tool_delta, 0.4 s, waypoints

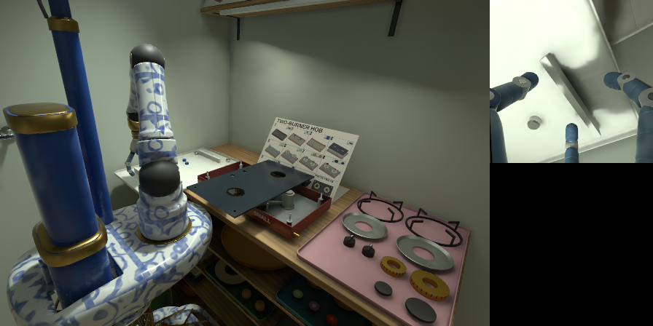R -424 464 998, 1 100 1, -97 0 23, 88, tips 0 -52 147, 45 26 147, -45 27 147. Base. Camera 527, 2 38 92, 100 -4 0

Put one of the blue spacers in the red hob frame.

R494495482500500500488t500508500i493496500m507495500 B500500500
